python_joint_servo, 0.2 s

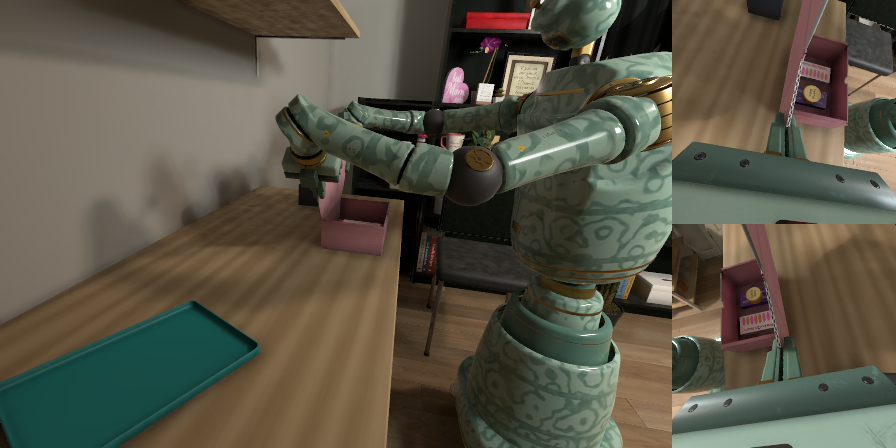R joints 88 33 -71 64 138 -89 -38, 640 -136 916, 1 67 -74, 100 -3 -1, 2. L joints 77 25 -37 55 126 -117 -32, 647 184 915, -2 -66 -75, -100 2 0, 2. Torso joints 235. Base. Camera 484 918 1109, 15 -93 -34, -98 -18 5
right.servo_j([1.544, 0.570, -1.236, 1.110, 2.403, -1.547, -0.659])
right.gripper.move(0.002)
left.servo_j([1.352, 0.445, -0.651, 0.958, 2.206, -2.046, -0.560])
left.gripper.move(0.002)
torso.move(0.235)
base.move(0.000, 0.000, 0.000)

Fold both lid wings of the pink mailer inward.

right.servo_j([1.536, 0.611, -1.245, 1.199, 2.347, -1.469, -0.589])
right.gripper.move(0.000)
left.servo_j([1.313, 0.481, -0.645, 1.058, 2.173, -1.982, -0.495])
left.gripper.move(0.000)
